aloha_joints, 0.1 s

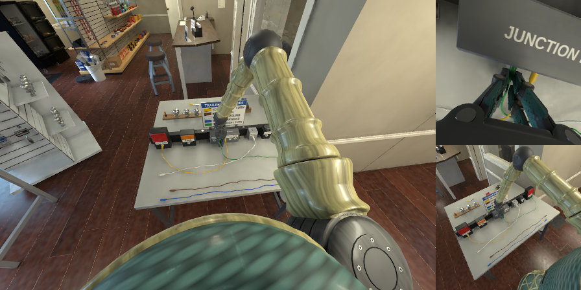R joints 112 19 5 87 -26 -27 26, 787 -369 51, 0 0 -100, -30 -95 0, 11. Torso joints 845. Base. Camera 122 -34 842, 61 -29 -74, -43 -90 0
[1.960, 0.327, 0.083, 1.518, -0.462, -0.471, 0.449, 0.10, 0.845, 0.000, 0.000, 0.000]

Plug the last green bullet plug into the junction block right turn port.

[1.949, 0.330, 0.091, 1.489, -0.460, -0.486, 0.439, 0.00, 0.845, 0.000, 0.000, 0.000]
